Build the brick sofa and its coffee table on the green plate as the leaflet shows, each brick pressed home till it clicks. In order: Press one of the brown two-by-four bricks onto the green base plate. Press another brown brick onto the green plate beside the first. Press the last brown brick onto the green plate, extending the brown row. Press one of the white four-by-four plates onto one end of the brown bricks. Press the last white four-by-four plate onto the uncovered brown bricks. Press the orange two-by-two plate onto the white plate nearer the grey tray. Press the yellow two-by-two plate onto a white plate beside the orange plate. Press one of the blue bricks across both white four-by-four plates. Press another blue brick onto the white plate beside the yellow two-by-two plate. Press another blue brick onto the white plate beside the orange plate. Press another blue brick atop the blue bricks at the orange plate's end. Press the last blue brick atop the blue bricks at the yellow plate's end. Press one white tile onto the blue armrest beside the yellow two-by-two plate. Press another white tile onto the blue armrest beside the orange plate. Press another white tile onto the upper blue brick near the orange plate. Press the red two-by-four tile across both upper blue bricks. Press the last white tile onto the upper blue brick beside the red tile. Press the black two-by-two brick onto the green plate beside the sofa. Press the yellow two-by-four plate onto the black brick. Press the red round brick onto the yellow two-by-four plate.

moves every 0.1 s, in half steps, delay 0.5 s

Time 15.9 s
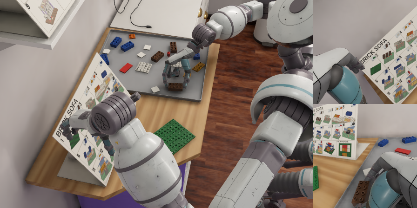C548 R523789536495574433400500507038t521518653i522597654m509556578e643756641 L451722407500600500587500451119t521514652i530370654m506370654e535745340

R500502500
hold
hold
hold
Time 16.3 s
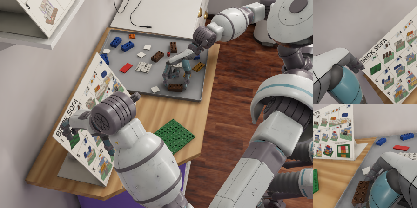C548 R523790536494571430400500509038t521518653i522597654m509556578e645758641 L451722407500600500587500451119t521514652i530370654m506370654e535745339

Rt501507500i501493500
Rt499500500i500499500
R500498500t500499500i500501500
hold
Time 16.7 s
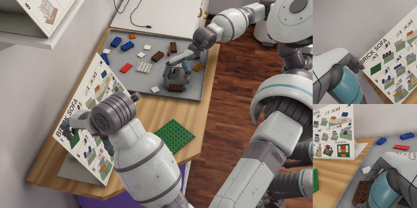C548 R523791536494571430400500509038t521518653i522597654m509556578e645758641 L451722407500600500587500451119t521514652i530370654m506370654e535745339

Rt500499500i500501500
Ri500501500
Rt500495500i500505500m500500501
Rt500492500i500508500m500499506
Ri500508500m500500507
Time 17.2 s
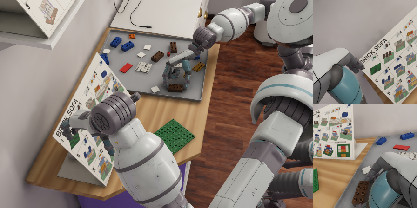C548 R523790536494571430400500509040t521516653i522598655m509556578e645758641 L451723407500600500587500451119t521514652i530370654m506370654e535745339

Rm500500507
Rm500500507
Rm500499506
Rm500499505
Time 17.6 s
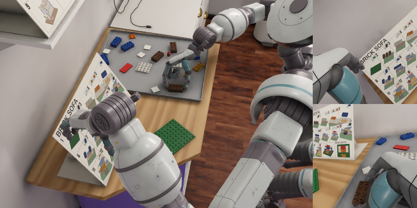C548 R523790536494571430400500509044t521514653i522601655m509556579e645758641 L451723407500600500587500451119t521514652i530370654m506370654e535745339

Rm500499503
R499498498
R499496498504500500500m500500501
R500494496515500498500
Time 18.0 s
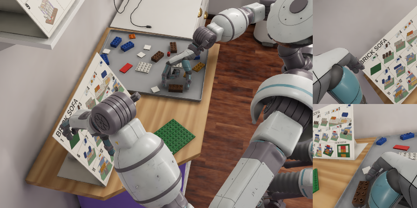C548 R523790536494571430400500509053t521508653i522608655m509555588e645758641 L451723407500600500587500451119t521514652i530370654m506370654e535745339

R499492494524498498500
R498490492533500497500
R498490492537500497500
R499488489539500496500
R499488489539500496500
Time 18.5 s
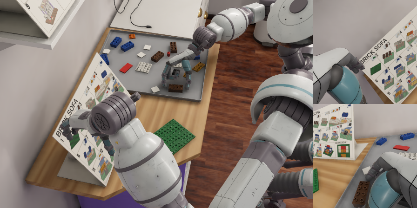C548 R523790536494572431400500509053t521508653i522608655m509554592e645758641 L451722407500600500587500451119t521514652i530370654m506370654e535745339

R499488489540500498500e424466488
R499488489542498497500
R500490488541498495500
R499494487538500495500
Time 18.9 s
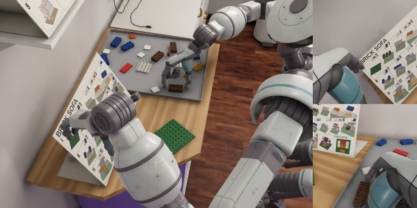C548 R523789535495585447400500509053t521508653i522608655m509555593e636755640 L451722407500600500587499451119t521514652i530370654m506370654e535745339

R499494489533500497500
R498494492529500498500
R500496496520500498500
hold
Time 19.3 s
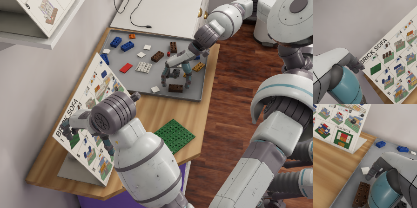C548 R522787534497596472400500509053t521508653i522608655m509555593e622749638 L451722407500600500587499451119t521514652i530370654m506370654e535745339

hold
R500500500502500499500
hold
hold
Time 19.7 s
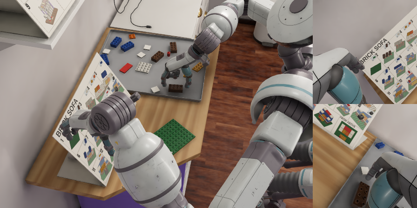C548 R522786533499600496400500510053t521508653i522608655m509555593e607744634 L451723407501600500587499451119t521514652i530370654m506370654e535745339

R499506498500498500500t500504500i499496500
R499512498t500505500i499495500
R500514500500498500500t500505500i500495500
R500510500t500505500i500495500
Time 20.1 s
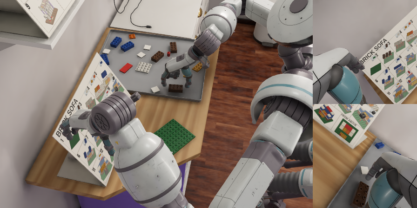C548 R522786533500600500400500510053t521508653i522608655m509555593e604743632 L451722407500600500587500451119t521514652i530370654m506370654e535745340

Rt500504500i500495500
Rt500504500i500495500
Rt500504500i500495500
Rt500504500i500495500
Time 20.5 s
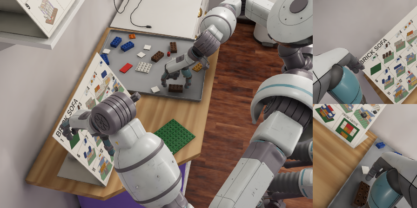C548 R522787533500600500400500509049t521511653i521605655m509555593e604744632 L451723407500600500587500451119t521514652i530370654m506370654e535745339

Rt500501500i500499500
Rt500504500i501496500m500500499
R500496500t500508499i501492499m500499496e499490503
R500490500t500509499i501491499
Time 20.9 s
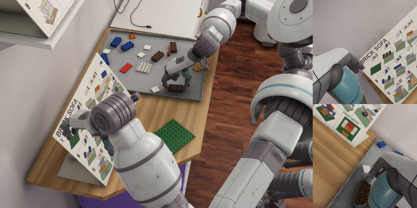C548 R522788533500600500400500508041t521515653i521599655m509555593e605745632 L451723407500600500587500451119t521514652i530370654m506370654e535745340

R500480500t501510499i501490499m500500496
R500472500t501510499i501490499m500500496
R500468500m500500496
R500468500m500500496
R500474500
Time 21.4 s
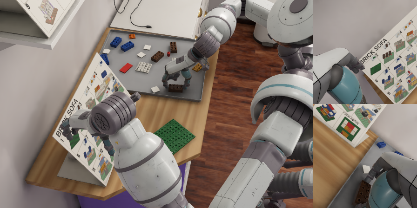C548 R522788533500600500400500508038t521517653i521597655m509554590e604744632 L451723407500600500587500451119t521514652i530370654m506370654e535745339

R500482500m500500496
hold
Rm500500496
R500500500
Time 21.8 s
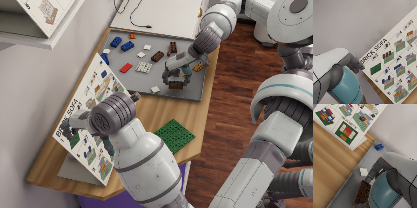C548 R522782533500600500400500508037t522517653i521596654m509554585e604741633 L451722407500600500587500451119t521514652i530370654m506370654e535745339

Rm500501498
R499500498
R499498494500506500500
R499494487500512500500
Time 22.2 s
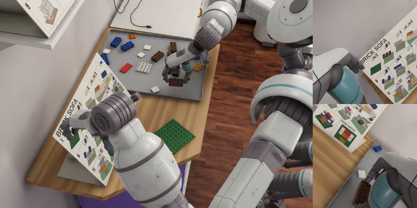C548 R522779533500600500400500508037t522517653i521596654m509554581e603739633 L451723407500600500587500451119t521514652i530370654m506370654e535745339

R499492470500516500500e457494476
R497494458500520500500e439492465
R497494442500522500500e421496450
R496496431502524499500e407498437
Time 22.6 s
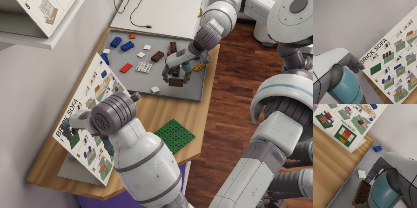C548 R522779533500600500400500509038t522517653i521596654m509555579e603739632 L451722407500600500587500451119t521514652i530370654m506370654e535745339

R495496418502522499500e399492422
R496496408502522499500e395456415
R497496401502522499500e395412408
R495498402502522499500e402388399
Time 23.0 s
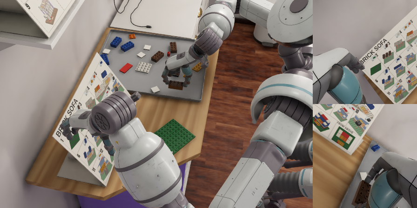C548 R522778526500600499402500521038t522517653i521596654m509555579e595738628 L452722407500600500587499451119t521514652i530370654m506370654e535745339

R495500406500522500500e416394396
R495500413500524500500e428406393
R496502424500522500500e444410401
R498506435499522498500e455442408
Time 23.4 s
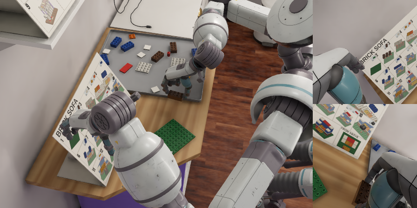C548 R521777509500600499407500537038t522517653i521596654m509555579e575735613 L451722407501600500587499451119t521514652i530370654m506370654e535745339

R498510448499522498500e464484428
R498514460500522500500
R498516476500520500500
R501516486500518500500
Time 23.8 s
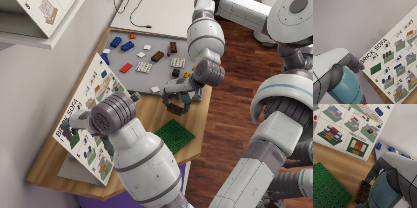C548 R520777490500600500415500552038t522517653i521596654m509555579e557714592 L451722407501600500587499451119t521514652i530370654m506370654e535745339

R501512493500516500500
R501510497500512500500
hold
R498504501
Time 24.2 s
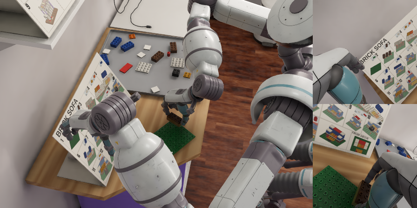C548 R519780480500600500424500565038t522517653i521596654m509555579e548708576 L451723407501600500587499451119t521514652i530370654m506370654e535745339

hold
hold
hold
R504506495
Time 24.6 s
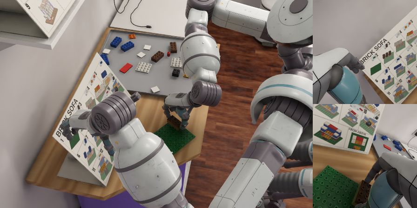C548 R519782478500600499431501573038t522517653i521596654m509555579e546711571 L451722407500600500587500451119t521514652i530370654m506370654e535745339

R508514491501500502500
R508518491
R505516493
R503512496
hold
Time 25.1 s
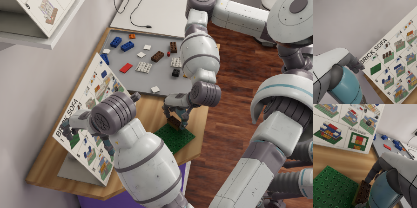C548 R519782478500600499431501573038t522517653i521596654m509555579e546712571 L451722407500600500587500451119t521514652i530370654m506370654e535745339

R500504500
R500504500
R500506500
hold
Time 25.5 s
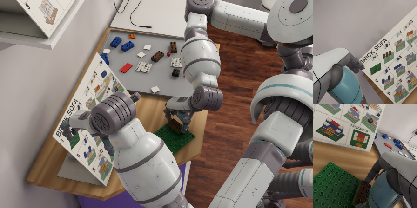C548 R521786477500600500431500573038t522517653i521596654m509555579e545714569 L451723407500600500587500451119t521514652i530370654m506370654e535745339

R499504503
hold
hold
R500504500
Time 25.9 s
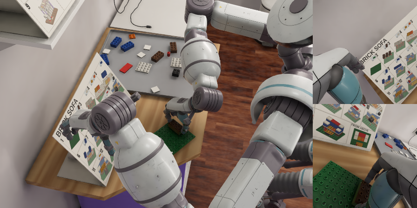C548 R521787476500600500431500573038t522517653i521596654m509555579e545714569 L451722407500600500587500451119t521514652i530370654m506370654e535745339

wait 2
R500510500t500518498i502483498m500500501e500498500
R500518500t501529495i504473495
R500524500t501532494i504470494e498520497
R501530502503500501500t502533494i505469493m500501500e496538497
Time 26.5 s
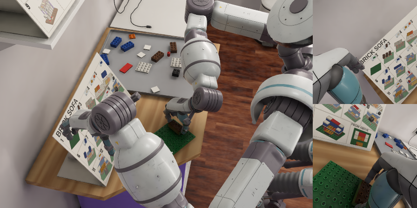C548 R521787477500600499431500573038t522517653i521596654m509555579e545715569 L451722407500600500587500451119t521514652i530370654m506370654e535745339

R500530500m500501499e497544499
R500530500503500501500e498540501
Re499530498
hold
hold
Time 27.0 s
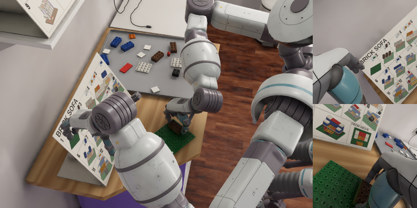C548 R521788477499600500431500573036t521518653i521596654m509555580e545715568 L452722407500600500587500451119t521514652i530370654m506370654e535745340

R498514501t502524496i503476496
R499502503t501508499i501492499
R500498500t500499500i500501500
R500494500
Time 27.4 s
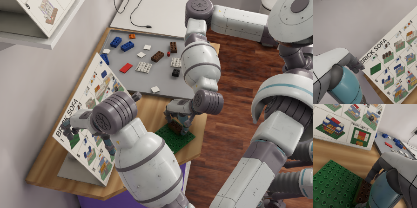C548 R521789477498600501432498573037t521518653i522595654m509556579e545721568 L452722407500600500587500451119t521514652i530370654m506370654e535745340

R501484502i500501500
R498476505500498500500t500499500
R496472518500490500500t500498500i500502500e511470528
R494472533500482500500t500494500i500507500m500499504e521448546
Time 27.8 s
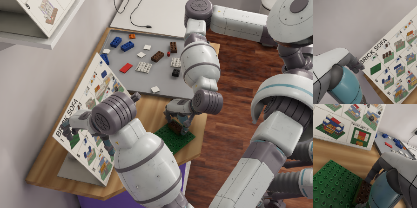C548 R521789477499600501431498573038t521517653i521596654m509556579e545721568 L451723407500600500587500451119t521514652i530370654m506370654e535745340

R492474551500472500500t500491500i500511500m500500507e535446570
R489478566500466500500t500494500m500500507e549456592
R487486579500464500500i500504500m500500508e562474610
R486490586498464501500m500499506e574482615
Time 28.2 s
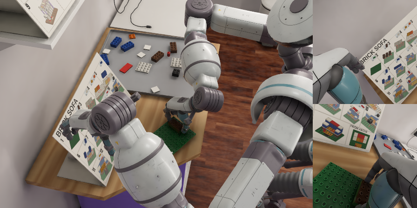C548 R520785477499600501430498572041t521515653i521598654m509556579e545720569 L451722407500600500587500451119t521514652i530370654m506370654e535745340

R485494591497464499500m500499506e587486621
R484492594497462499500
R484492594500462500500
R484490594500464500500
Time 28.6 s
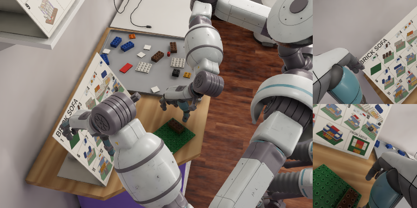C548 R519780489498600502417498556053t521508653i521608654m509556586e551710582 L451722407500600500587500451119t521514652i530370654m506370654e535745340

R484492594498464501500e610500594
R484492594497464499500
R484492594497464499500
R484496594497464499500
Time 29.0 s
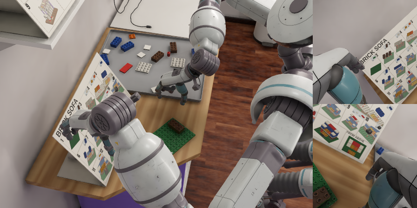C548 R515779508499600501405498532053t521507653i521608654m509554592e568706606 L451723407500600500587500451119t521514652i530370654m506370654e535745340

R482498595498462501500e598506552
R482500595498462501500e591500543
R482498595497464499500
R482500595499464498500
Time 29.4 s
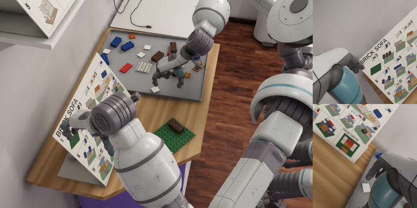C548 R512777527499600501400499506053t521507653i521608654m509554593e590706625 L451722407500600500587500451119t521514652i530370654m506370654e535745340

R482500595500464500500
R482502595500464500500
R483502592499464498500
R485504587499462498500
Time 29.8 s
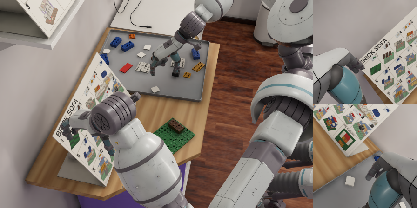C548 R509776546498600501402499478053t521507653i521608654m509554593e610707636 L451722407500600500587500451119t521514652i530370654m506370654e535745340

R485504580500462500500e513526507
R487510571500464500500e498526501
R488514557500466500500e490526499
R491518544499468498500
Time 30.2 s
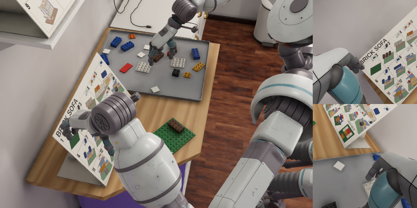C548 R506776566499600500411499454053t521507653i521608654m509554593e623710641 L451722407500600500587500451119t521514652i530370654m506370654e535745340

R495524528501474497500
R496522514502482499500
R499516503
R500508500
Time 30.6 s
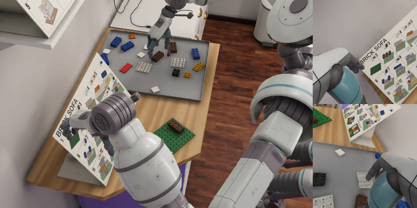C548 R503777582499600500427499432053t521507653i521608654m509554593e626716642 L451722407500600500587500451119t521514652i530370654m506370654e535745340

hold
R500502500
hold
hold
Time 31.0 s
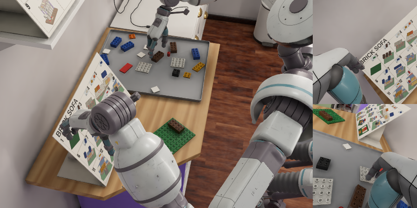C548 R502782587500600499439499421053t521507653i521608654m509554593e623721642 L451723407500600500587500451119t521514652i530370654m506370654e535745340

R501520502t500503500i500497500
R501536502t500506500i500494500
R501534502t500506500i500494500
R501516502500498500500t500506500i500494500
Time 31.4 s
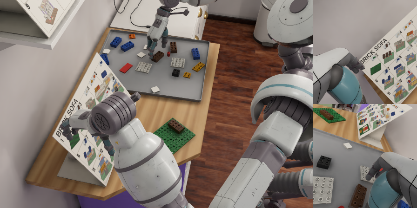C548 R502782587500600500439500421053t521507653i521608654m509554593e622721641 L451722407500600500587500451119t521514652i530370654m506370654e535745340

R501504502t500505500i500494500
Rt500504500i500495500
Rt500504500i500495500
Rt500500501i500499500
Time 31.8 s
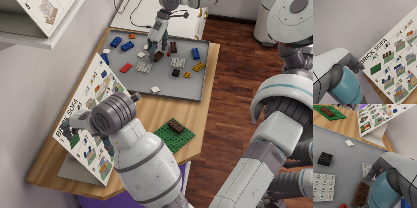C548 R502787587500600500439500421048t521511653i521604654m509554593e622723641 L451722407500600500587500451119t521514652i530370654m506370654e535745340

Rt500504500i500496500m500500499
Rt500508500i501493500m500499496
R500496500t500510499i501491499e500490500
R500490500m500500496
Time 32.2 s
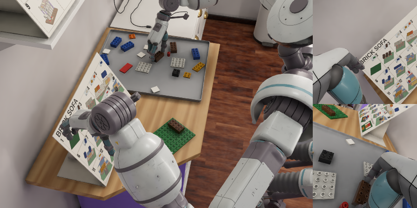C548 R503788588500600500440500420040t521516653i521598654m509554593e622724641 L451722407500600500587500451119t521514652i530370654m506370654e535745340

R500480500t501510499i501490499m500500496
R500474500m500500496
R500468500m500500496
R500468500
R500474500m500500496
R500482500
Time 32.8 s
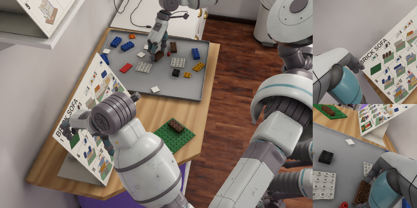C548 R502787588500600500440500420037t521517653i521596654m509554589e622723641 L451722407500600500587500451119t521514652i530370654m506370654e535745340

Rm500500497
Rm500501498
R500500500
hold
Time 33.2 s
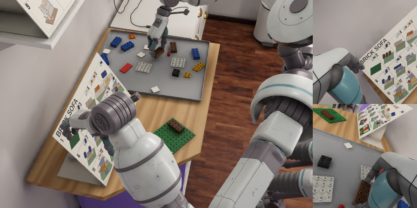C548 R503781588500600500439500420037t522518653i521597654m509554584e623721642 L451723407500600500587500451119t521514652i530370654m506370654e535745340

R499498498500502500500m500501499
R501496493500508500500
R502494483500516500500e508482502
R503494469500526500500e507474501
R504496454500532500500e507472501
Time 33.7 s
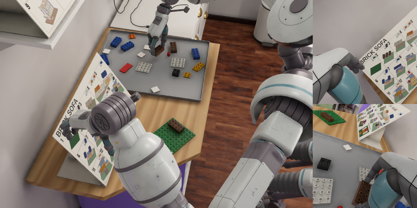C548 R503779588500600500440500420038t522518653i521597654m509555580e623720641 L451723407500600500587500451119t521514652i530370654m506370654e535745340

R506496437500534500500e502472499
R509500422500534500500e494472497
R508496408501534502500e478464489
R509498398501534502500e466462485
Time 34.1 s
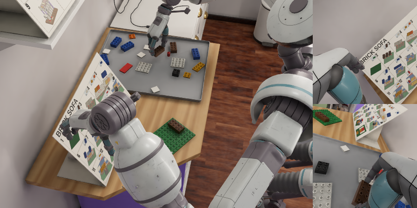C548 R503778585500600500433500426038t522518653i521597654m509556579e623719642 L451723407500600500587500451119t521514652i530370654m506370654e535745340

R510498391498534501500e454470480
R510500387498534501500e442476475
R511502386500534500500
R510500384500534500500
